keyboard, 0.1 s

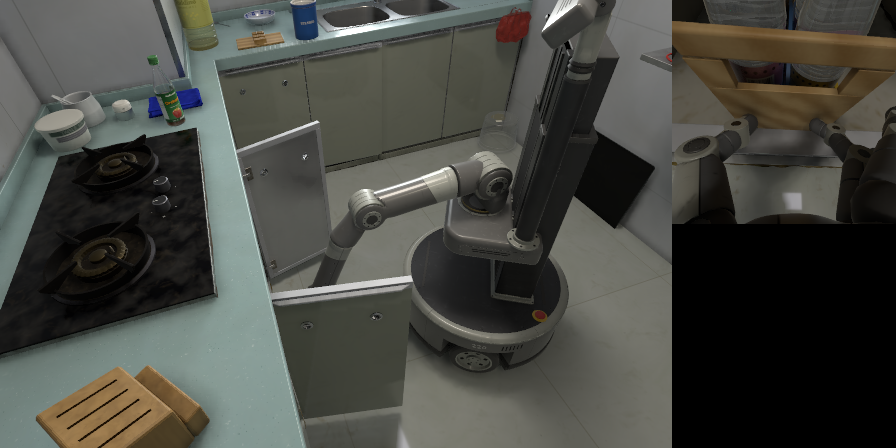R -349 1339 822, -73 65 -21, -29 -1 96, 69, tips 0 -48 176, 30 125 157, 0 45 178, -30 125 157. Base. Camera 1480, -5 68 73, 100 8 0

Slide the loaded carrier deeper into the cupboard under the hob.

> a6 s2 z2
